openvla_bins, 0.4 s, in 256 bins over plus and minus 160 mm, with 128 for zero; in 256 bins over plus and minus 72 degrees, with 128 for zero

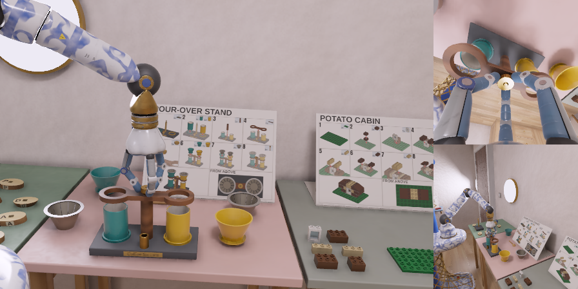R -165 101 920, -2 95 30, 99 5 -10, 24, tips 0 -20 146, 17 10 146, -18 10 147. Base. Camera 537, 5 -95 -30

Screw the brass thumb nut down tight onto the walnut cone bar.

128 128 128 126 204 152 17 128 128 128 128 128 128 128 126 127 128 128 128
